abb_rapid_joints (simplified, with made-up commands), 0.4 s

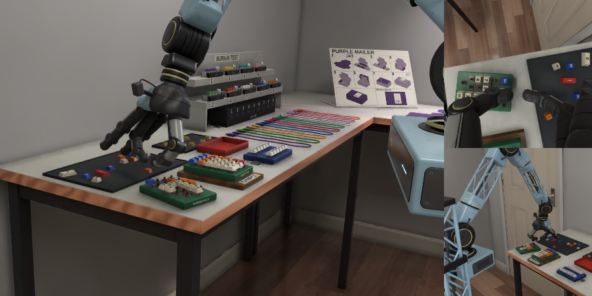R joints 19 33 5 118 40 31 -20, 659 -51 51, 17 34 -93, 87 -48 -1, 16, tips 0 -21 158, 30 123 158, 0 19 160, -30 124 158. Torso joints 454. Camera 285 900 340, 21 -95 -24, -97 -23 4
MoveAbsJ [18.5,32.7,4.7,117.9,39.8,30.7,-20.4], v10, fine, tool0;
g_MoveTo 16.1;
Set_thumb [0.0,-20.9,157.9];
Set_index [30.3,123.2,158.4];
Set_middle [0.0,18.5,160.0];
Set_ring [-30.3,124.1,157.6];
Set_torso [454.3];

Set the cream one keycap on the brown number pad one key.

MoveAbsJ [20.7,40.2,1.2,102.9,33.6,40.9,-20.3], v300, fine, tool0;
g_MoveTo 17.5;
Set_thumb [0.0,-22.2,158.6];
Set_index [30.3,124.6,157.2];
Set_middle [0.0,19.0,160.0];
Set_ring [-30.3,124.3,157.6];
